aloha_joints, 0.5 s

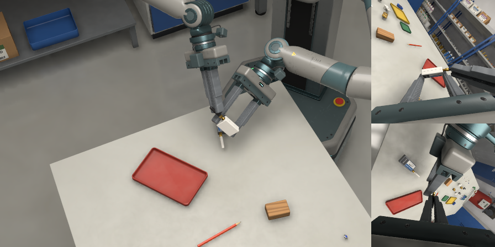R joints 100 27 -95 111 -114 55 -71, 668 49 176, 51 47 -72, 7 81 58, 8. L joints 81 35 -98 130 6 -82 -29, 669 71 108, 91 -20 -36, 19 -59 79, 59. Torso joints 633. Camera 1547 571 1524, -48 -34 -81, -50 86 -7
[1.412, 0.609, -1.718, 2.266, 0.105, -1.439, -0.510, 0.46, 1.754, 0.468, -1.651, 1.932, -1.997, 0.966, -1.241, 0.06, 0.633]

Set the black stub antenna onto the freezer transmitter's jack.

[1.412, 0.608, -1.717, 2.267, 0.103, -1.440, -0.510, 0.38, 1.816, 0.322, -1.641, 1.771, -1.781, 1.205, -1.036, 0.00, 0.633]
